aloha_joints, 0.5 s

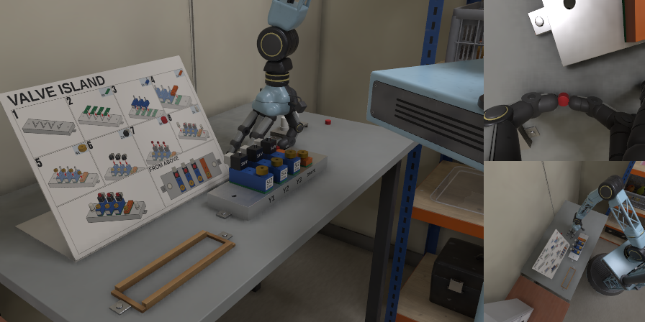R joints -7 49 11 115 -27 18 -59, 614 159 5, 0 0 -100, -16 99 0, 14, tips 0 -21 158, 30 119 162, 0 16 159, -30 118 162. Torso joints 550. Base. Camera -406 702 460, 84 -37 -39, -40 -91 -1
[-0.120, 0.852, 0.193, 2.007, -0.474, 0.321, -1.029, 0.09, 0.000, -0.021, 0.158, 0.030, 0.119, 0.162, 0.000, 0.016, 0.159, -0.030, 0.118, 0.162, 0.550, 0.000, 0.000, 0.000]

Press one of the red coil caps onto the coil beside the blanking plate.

[-0.124, 0.853, 0.189, 2.008, -0.475, 0.319, -1.027, 0.00, 0.000, -0.019, 0.157, 0.030, 0.108, 0.169, 0.000, 0.012, 0.158, -0.030, 0.107, 0.169, 0.550, 0.000, 0.000, 0.000]
